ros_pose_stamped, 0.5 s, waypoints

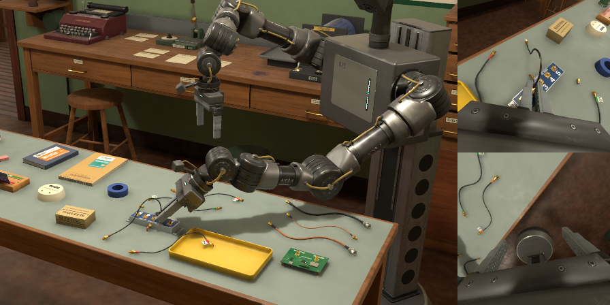R 576 -124 152, 0 0 -100, 0 -100 0, 110. L 832 143 39, 70 -23 -68, -31 -95 0, 7. Camera 1331 1506 849, -41 -82 -40, -90 45 2
right_pose: {position: {x: 0.5761, y: -0.1238, z: 0.1517}, orientation: {x: -1.000, y: 0.000, z: 0.000, w: 0.000}}
right_gripper: {position: 0.1100}
left_pose: {position: {x: 0.8315, y: 0.1428, z: 0.0386}, orientation: {x: 0.905, y: -0.145, z: 0.396, w: 0.062}}
left_gripper: {position: 0.0073}

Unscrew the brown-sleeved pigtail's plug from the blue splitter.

right_pose: {position: {x: 0.5766, y: -0.1228, z: 0.1516}, orientation: {x: -1.000, y: 0.000, z: 0.000, w: 0.000}}
left_pose: {position: {x: 0.8319, y: 0.1405, z: 0.0387}, orientation: {x: 0.889, y: 0.226, z: 0.388, w: -0.093}}
left_gripper: {position: 0.0000}
